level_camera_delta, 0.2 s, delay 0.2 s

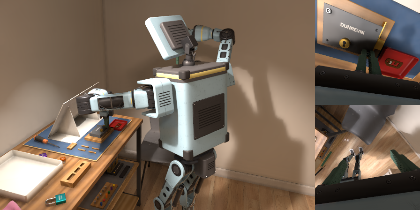R 210 469 1891, 0 100 0, 79 0 62, 110. L -307 809 1486, -1 100 1, 18 -1 98, 8. Base. Camera 1728, 1 40 92, 100 -3 0

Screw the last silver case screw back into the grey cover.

R500499500 L499500498498608501492 B500500500
